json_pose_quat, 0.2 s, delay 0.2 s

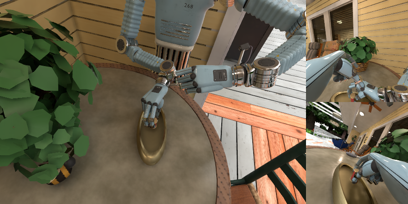R 522 38 780, 37 17 -91, 91 -25 33, 21, tips 16 72 126, 26 109 127, 6 109 127, -9 65 57, -22 62 50. L 463 100 992, -40 -53 -75, -59 77 -23, 39, tips 17 -45 128, 16 -133 128, 7 -69 81, -10 -63 71, -21 -61 63. Camera 925 118 1372, -64 -15 -75, -30 95 7
{"right": {"position": [0.522, 0.038, 0.780], "rotation": [0.050, 0.762, 0.612, 0.205], "gripper": 0.021, "thumb": [0.016, 0.072, 0.126], "index": [0.026, 0.109, 0.127], "middle": [0.006, 0.109, 0.127], "ring": [-0.009, 0.065, 0.057], "little": [-0.022, 0.062, 0.050]}, "left": {"position": [0.463, 0.100, 0.992], "rotation": [0.287, 0.260, -0.897, 0.213], "gripper": 0.039, "thumb": [0.017, -0.045, 0.128], "index": [0.016, -0.133, 0.128], "middle": [0.007, -0.069, 0.081], "ring": [-0.010, -0.063, 0.071], "little": [-0.021, -0.061, 0.063]}}

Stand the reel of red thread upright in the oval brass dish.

{"right": {"position": [0.522, 0.040, 0.758], "rotation": [0.050, 0.762, 0.612, 0.206], "gripper": 0.006, "thumb": [0.017, 0.079, 0.125], "index": [0.025, 0.102, 0.126], "middle": [0.006, 0.102, 0.125], "ring": [-0.010, 0.065, 0.057], "little": [-0.021, 0.062, 0.051]}, "left": {"gripper": 0.040, "index": [0.017, -0.133, 0.127], "ring": [-0.010, -0.064, 0.071], "little": [-0.020, -0.061, 0.062]}}
